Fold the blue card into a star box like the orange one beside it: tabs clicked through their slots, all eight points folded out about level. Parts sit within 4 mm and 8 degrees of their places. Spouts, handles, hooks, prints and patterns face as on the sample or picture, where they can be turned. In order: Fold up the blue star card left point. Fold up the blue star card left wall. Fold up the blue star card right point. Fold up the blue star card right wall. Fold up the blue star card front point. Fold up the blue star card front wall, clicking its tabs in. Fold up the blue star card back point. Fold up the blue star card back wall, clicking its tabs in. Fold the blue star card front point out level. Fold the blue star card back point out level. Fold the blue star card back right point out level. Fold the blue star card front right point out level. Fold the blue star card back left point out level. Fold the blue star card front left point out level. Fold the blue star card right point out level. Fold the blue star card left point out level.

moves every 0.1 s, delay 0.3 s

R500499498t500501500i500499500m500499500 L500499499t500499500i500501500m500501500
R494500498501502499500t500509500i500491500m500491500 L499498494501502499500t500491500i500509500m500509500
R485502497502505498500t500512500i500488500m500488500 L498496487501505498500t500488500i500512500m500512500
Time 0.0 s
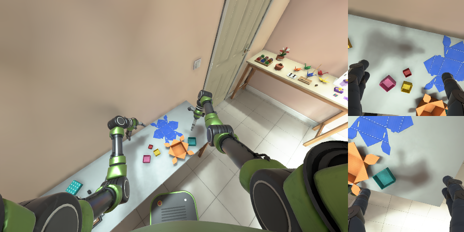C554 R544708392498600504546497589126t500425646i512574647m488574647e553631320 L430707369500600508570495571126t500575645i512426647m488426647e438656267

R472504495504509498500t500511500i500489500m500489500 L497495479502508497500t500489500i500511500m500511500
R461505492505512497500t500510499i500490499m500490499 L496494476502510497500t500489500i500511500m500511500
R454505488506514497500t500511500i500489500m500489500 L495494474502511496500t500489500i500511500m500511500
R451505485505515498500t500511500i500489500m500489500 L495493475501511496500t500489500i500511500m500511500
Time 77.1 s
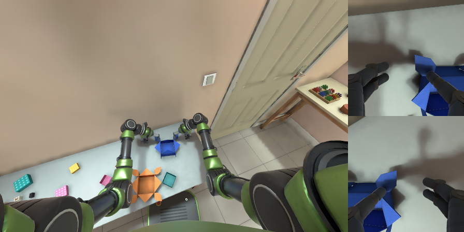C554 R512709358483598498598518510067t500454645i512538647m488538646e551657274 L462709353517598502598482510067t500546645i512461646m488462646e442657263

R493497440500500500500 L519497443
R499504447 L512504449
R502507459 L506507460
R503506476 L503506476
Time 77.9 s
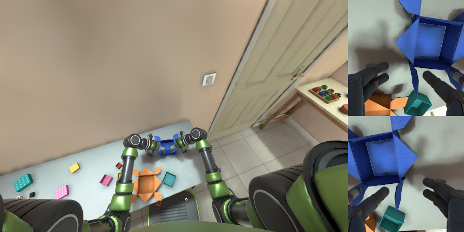C554 R507706331483598498598517510061t500461646i512538647m488538646e554659250 L472706328517598502598483510061t500539646i512461646m488462646e443659239

hold
hold
R505503498 L497504497
R509507498500499500500 L494507495500499500500
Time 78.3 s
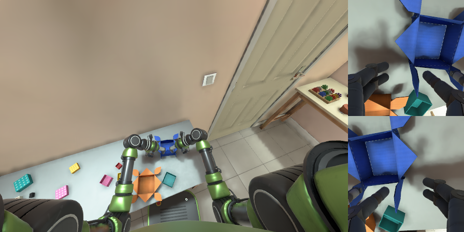C554 R508706331483598498598517510061t500461646i512538647m488538646e554659249 L472706327517598502598482510061t500539646i512461646m488462646e443659238

R512506499 L491506495
R512503500 L490502496
R514501500 L488501497
R515502500 L486502497
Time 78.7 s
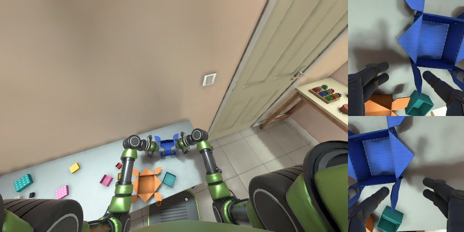C554 R510708330483598498598517511061t500461646i512538647m488538646e554659249 L471708326518598502598482510061t500539646i512461646m488462646e443659237

R516506501 L484506498
R516511501 L484511498
R513516501 L487516498
R508519500 L492520498
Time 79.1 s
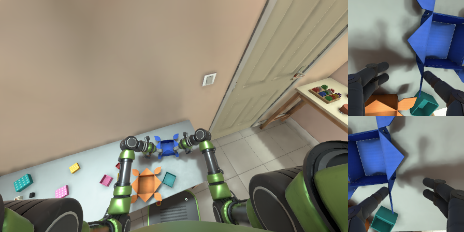C554 R514709331483598498598518511061t500460646i512538647m488538646e554659249 L466709325518598502598482511061t500540646i512461646m488462646e444659236

R503518500 L497519499
R499515499 L501515499
R498510499t500501500 L502509499t500499500
hold
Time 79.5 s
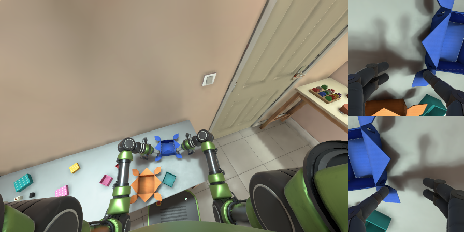C554 R518714331482598498598518511061t500460646i512538647m488538646e554659249 L463715325518598502598482510061t500539646i512461646m488462646e444659236

hold
hold
R500500499 Lt500501500
Rt500498500 Lt500502500
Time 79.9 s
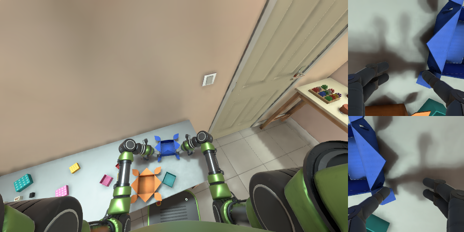C554 R517717331482598498598518511059t500463645i512538647m488538646e554659249 L463717325518598502598482511059t500538645i512461646m488462646e444659236

hold
Rt500497500
hold
Lt500503500
Rt500497501
hold
Rt500496501 Lt500503501
Lt500504501
hold
Rt500495500
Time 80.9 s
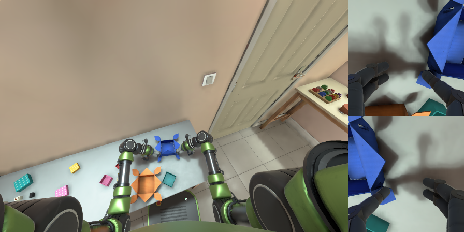C554 R518717331483598498598518511059t500462646i512538647m488538646e554659249 L463717325518598502598482511059t500538645i512461646m488462646e444659236

hold
hold
Lt500505500
Rt500495500
hold
Rt500494500
Lt500506500
Lt500506501
hold
Rt500494501
hold
Rt500493501
hold
Lt500507500
hold
Rt500493500
hold
hold
hold
Lt500507500
Rt500492500
Lt500508500
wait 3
R499499499 L501499500
R500492499 L500492500
R501484499 L499484499
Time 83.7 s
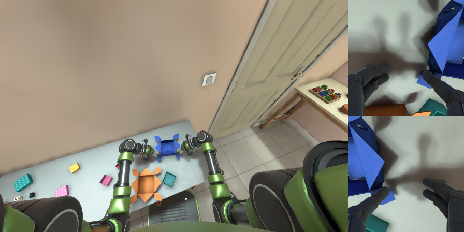C554 R518717331483598498598517511060t500461645i512538647m488538646e554659249 L463717325517598502598482511060t500539645i512461646m488462646e444659236

R499477499 L501477499
R497476499t500498500 L503476499
R496482499t500504500 L504482500t500496500
Rt500506500 Lt500494500
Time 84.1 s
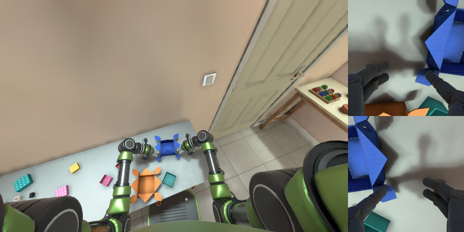C554 R518713331483598498598517511067t500454646i512538647m488538646e554659248 L463713325517598502598482511067t500546645i512461646m488462646e444659236

Rt500506500 Lt500494500
R500499499
Lt500498500
hold
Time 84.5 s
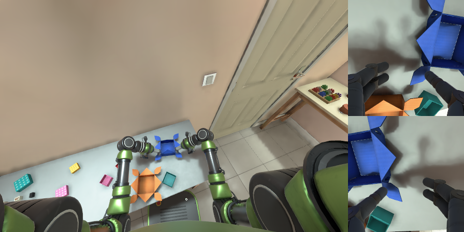C554 R517708331483598498598517511062t500459646i512538647m488538646e554659249 L464708325517598502598483511062t500541645i512461646m488462646e444659236

R499497501502500500500t500492500i500509500m500509500 L500497505t500509500i500492500m500491500
R497493504504500500500t500483500i500517500m500517500 L501493515499500501500t500517500i500483500m500483500
R495488509508500499500t500477500i500523500m500523500 L501488530t500523500i500477500m500477500
R493484513510500499500 L501484542499500502500
R489482516512501498500 L504481547500500503500
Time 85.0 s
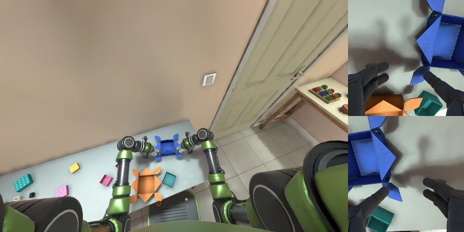C554 R517708332483598499598517511069t500457646i512542647m488542647e554659248 L464708326517598502598482511069t500544646i512458647m488458646e444659238

R483481515511501497500 L510481544500500505500
R478487512510501495500 L518486532500500506500
R474496506506501494500m500501500 L524496516499500507500
R478507501503501494500 L522506506500500507500
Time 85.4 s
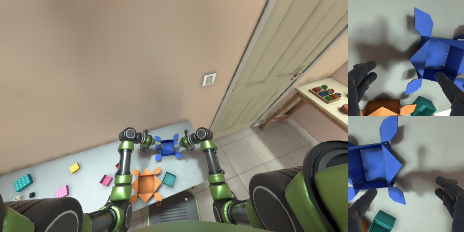C554 R514703336485598510598514512108t500437646i512562647m488562647e554659248 L465703340515599501598485511108t500563646i512438647m488438646e443659253

R485514496501501496500 L515514503500500505500
R494514492 L507514506
R499510488 L501510511500500501500
R501505485 L499505514
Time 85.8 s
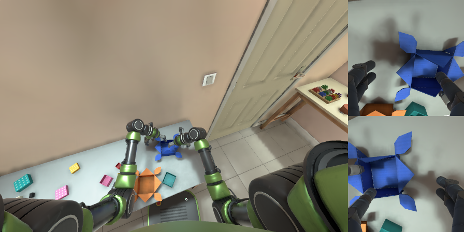C554 R506702339492598517599506512109t500436646i512562647m488563647e554659250 L471702346507600500599493511109t500564646i512437646m488438646e445658258

R502502483 L498501515
R502501483 L498501515
R502503482500500499500 L498502516
R502506482 L498506516
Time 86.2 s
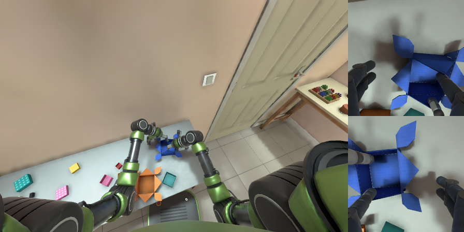C554 R506706335493598517599506511109t500436646i512562647m488563647e556659246 L472706350505600500599495511109t500564646i512437646m488438646e445657263

R502510481 L498510517
R502515484t500499500 L498515514
R501521488 L499520510
R500523494 L499522504
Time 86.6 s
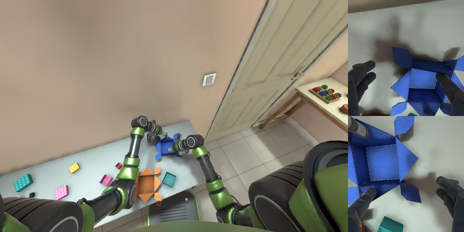C554 R506707330493598517599505511109t500436646i512562647m488563647e558658241 L472707355505600500599495511109t500564646i512437646m488438646e445656268

R500520499 L500520499
R500514501 L500514497
R500508502 L500508497
Rt500501500
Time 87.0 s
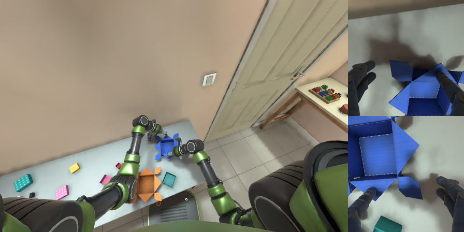C554 R506713326493598517599505511111t500435646i512562647m488563647e559658238 L471713359506600500599494511110t500565645i512437646m488438646e445655271

hold
Rt500502500
hold
Rt500502500 Lt500498500
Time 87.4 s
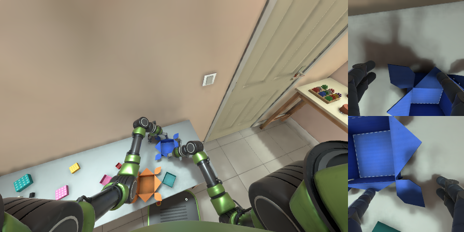C554 R507716327493598517599505511111t500435645i512562647m488563647e559658239 L471716359506600500599494511111t500565645i512437646m488438646e445655270

hold
Rt500502500
Lt500497501
hold
hold
Rt500501501
Lt500497501
hold
hold
Lt500496501
hold
hold
hold
hold
hold
Lt500496502
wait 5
Lt500496500
hold
hold
hold
hold
Lt500497501
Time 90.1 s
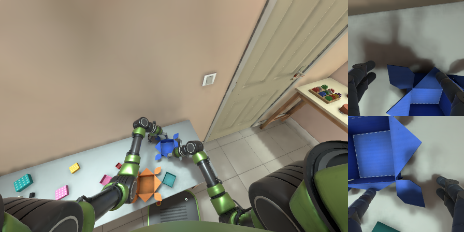C554 R506716327493598517599505512110t500436646i512562647m488563647e559658239 L471716359506600501599494511109t500564645i512437646m488438646e445655270

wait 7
Lt500498500
hold
hold
L500501497
Lt500498501
hold
hold
R500492498 L500493499
R501483497 L499484501
R503471500500500502500 L497472498500501499500
R506464506500500504500 L494464493500501496500
R513462515498499508500t500499500 L486461486501501492500t500501500
R520463524495499510500 L479463482501501489500
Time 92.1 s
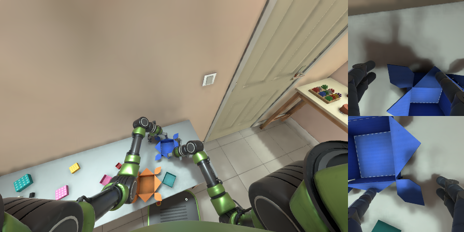C554 R507713326493598517599505512109t500437646i512562647m488563647e559658238 L471713359506600500599494511108t500563646i512437646m488438646e445655270

R524467534492499511500 L474467480501500488500t500502499
R526471540490499510500 L472472479501500489500
R525475543490499509500 L473475478501500490500
R525476542490499508500 L474477478501501491500
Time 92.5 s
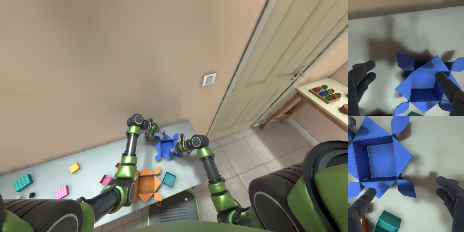C554 R511701332484598514598515512110t500436646i512562647m488563647e555659245 L466701355515599501598485510108t500563646i512437646m488438646e442657266

R521480535491500507500 L478480481501501492500
R517483527493500505500 L483484485500501494500
R510490515496500503500 L490490490500500496500
hold
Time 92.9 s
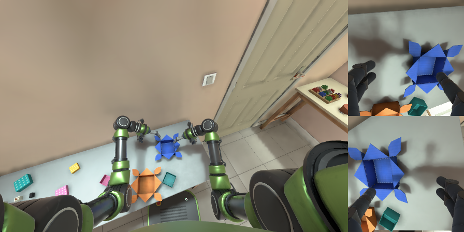C554 R519692346473596502596527511110t500436646i512562647m488563647e553659263 L458692348527596503596473510110t500564645i512437646m488438646e440658260

R501498501
hold
hold
hold
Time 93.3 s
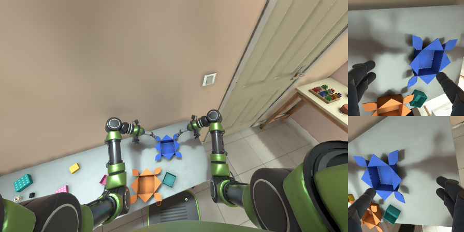C554 R523689351469595497595531509110t500436646i512562647m488563647e554658269 L454689345531595503595469509110t500564645i512437646m488438646e440658259

hold
hold
hold
hold
